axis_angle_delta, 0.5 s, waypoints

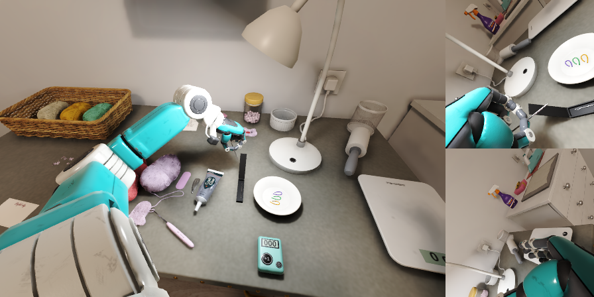R 358 -52 258, 38 92 10, 85 -31 -43, 63, tips 10 -8 81, 14 69 82, 3 70 83, -8 70 80, -19 69 68. L 348 338 88, 4 -7 -100, -96 27 -6, 0, tips 11 -25 72, 13 -33 73, 4 -29 42, -7 -28 38, -14 -27 34. Camera 108 69 398, 46 61 -65, 80 -60 0

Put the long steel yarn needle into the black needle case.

right position: 0.0 0.0 0.0; rotation: 0.84 -0.39 -0.37 0.1
left position: -1.6 -4.4 -2.8; rotation: -0.01 -0.02 -1.00 18.6; thumb: 0.1 -0.6 -0.3; index: 0.1 0.6 -0.4; middle: 0.0 0.0 0.0; ring: 0.0 0.0 0.0; little: 0.0 0.0 0.0
